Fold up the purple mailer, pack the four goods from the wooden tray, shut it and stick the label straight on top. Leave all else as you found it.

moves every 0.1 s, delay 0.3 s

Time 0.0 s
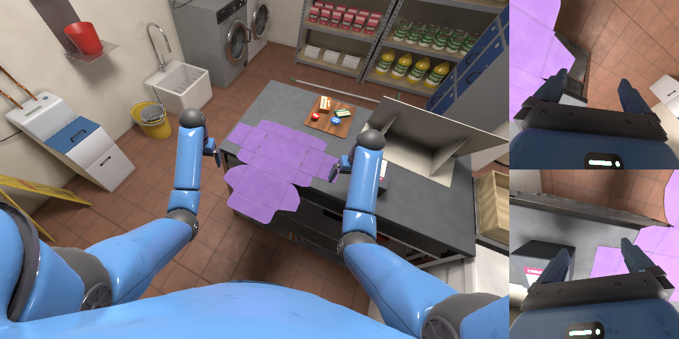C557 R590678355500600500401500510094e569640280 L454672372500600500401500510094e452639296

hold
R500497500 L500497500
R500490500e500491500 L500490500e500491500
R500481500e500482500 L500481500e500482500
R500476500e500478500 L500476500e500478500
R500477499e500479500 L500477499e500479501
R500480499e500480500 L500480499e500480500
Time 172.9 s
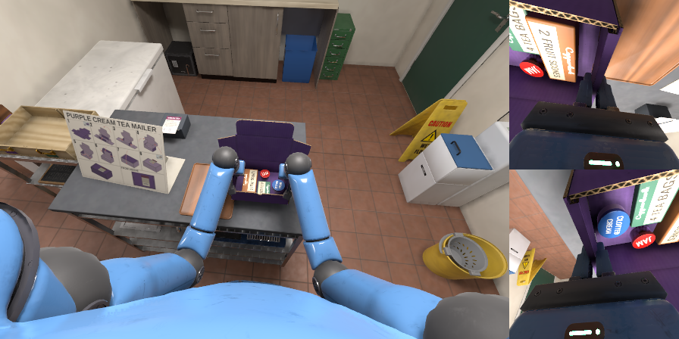C557 R537683362504593537401500511013e551647264 L482682367504593537401500510013e457648272

B499494506
B499489511
B499485515
B498481519
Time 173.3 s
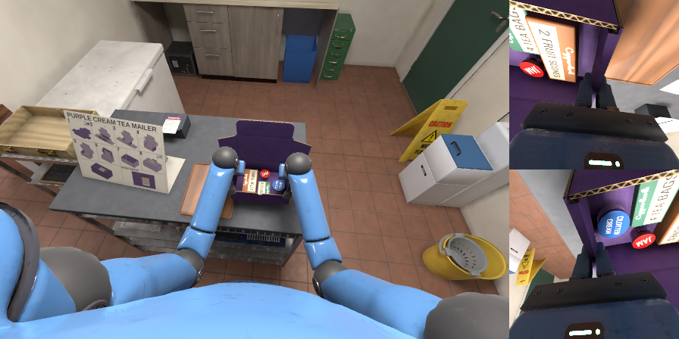C557 R538683361505593537401501511013e552647263 L483683367504593537401500510013e458648271

B497477523
B498472527
B498469531
B497466534
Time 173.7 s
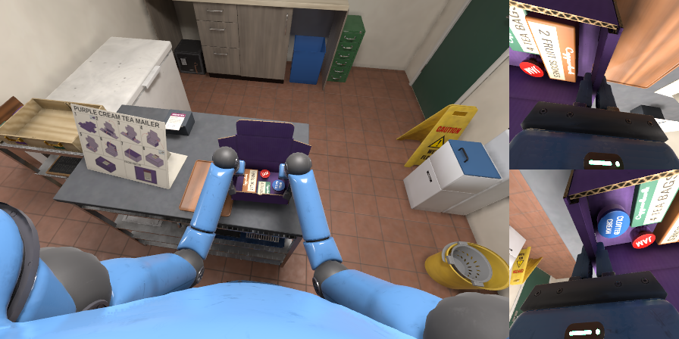C557 R537683361504593537401500511013e552647264 L483682367504593537401500510013e457648271

B497462538
R501499499 B497458541
B497455545
B497452547
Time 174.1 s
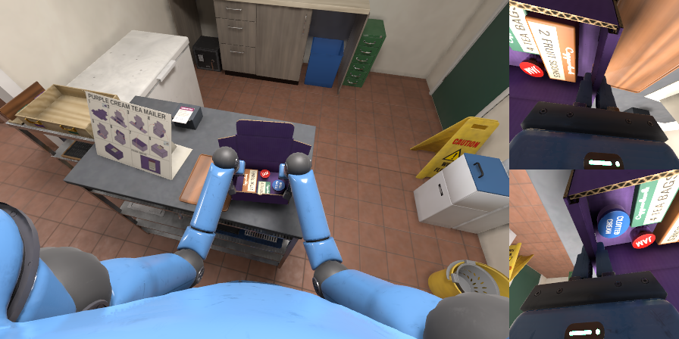C557 R538683361504593537401501511013e552647264 L483682367504593537401500510013e457648271

B497449550
B497447553
B497446555
B497444556
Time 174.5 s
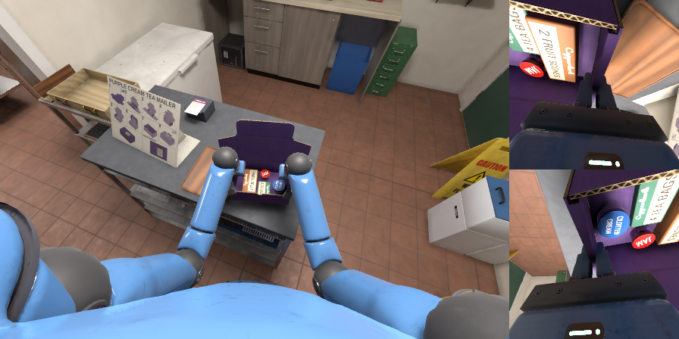C557 R538683362504593537401500511013e552647264 L483682367504593537401500511013e457648272

B497442557
B497440559
B497439560
B497439561
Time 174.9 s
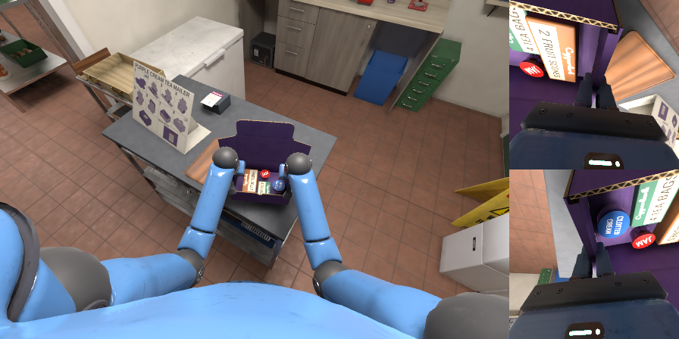C557 R538683362504593537401500511013e552647264 L483682367504593537401500511013e457648272

B497439561
B497439561
B497439560
B497440560
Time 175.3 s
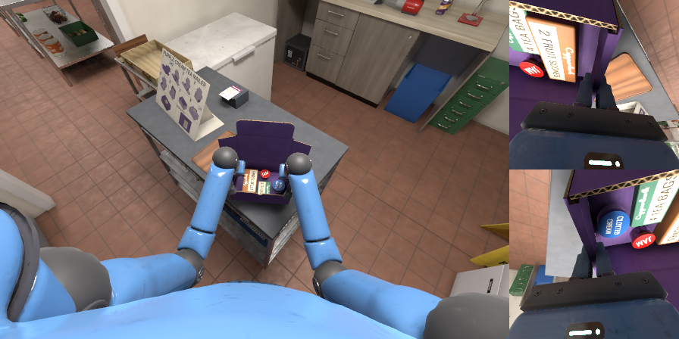C557 R537683362504593537401500511013e551647264 L483682367504593537401500511013e457648272

B497441559
B497442557
B496444556
B496446554
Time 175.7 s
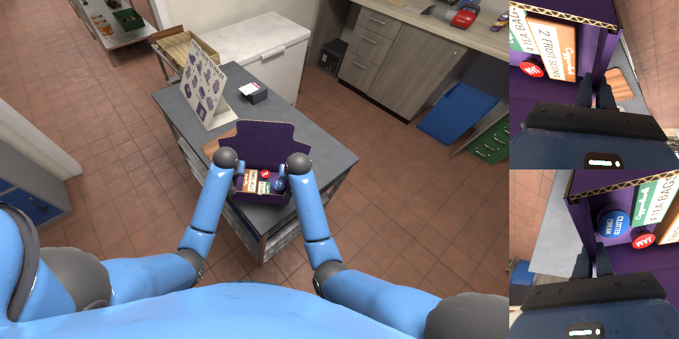C557 R537683362504593537401500511013e551647264 L483682367504593537401500511013e457648272

B497448552
B497450550
B497452547
B497455544
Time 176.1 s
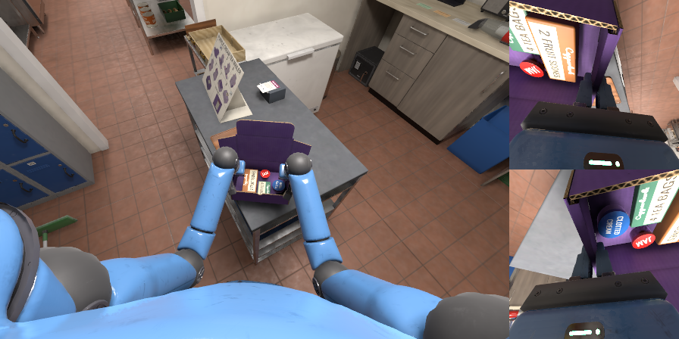C557 R537683362504593537401500511013e551647264 L483682367504593537401500511013e457648272

B497459541
B497463538
B498466534
B498469531
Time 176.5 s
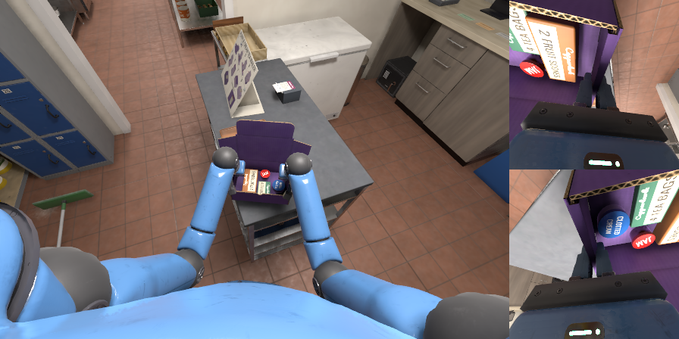C557 R537683362504593537401500511013e551647264 L482682367504593537401500511013e456648272

B498473527
B498477522
B498482518
B498486514
